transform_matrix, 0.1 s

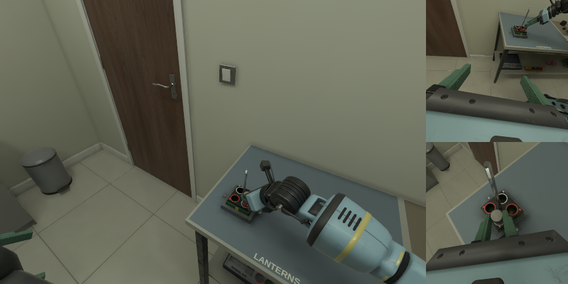R 583 47 96, 47 48 -74, 72 -69 1, 24. L 201 447 199, 76 -37 -53, -45 -89 -3, 110. Base. Camera 134 27 629, 77 25 -58, 31 -95 0
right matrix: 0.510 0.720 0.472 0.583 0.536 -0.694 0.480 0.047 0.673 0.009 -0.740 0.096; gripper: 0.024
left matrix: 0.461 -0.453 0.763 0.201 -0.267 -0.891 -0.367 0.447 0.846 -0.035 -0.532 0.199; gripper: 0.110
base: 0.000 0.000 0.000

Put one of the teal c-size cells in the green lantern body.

right matrix: 0.509 0.720 0.471 0.582 0.537 -0.694 0.480 0.047 0.673 0.008 -0.740 0.091; gripper: 0.015
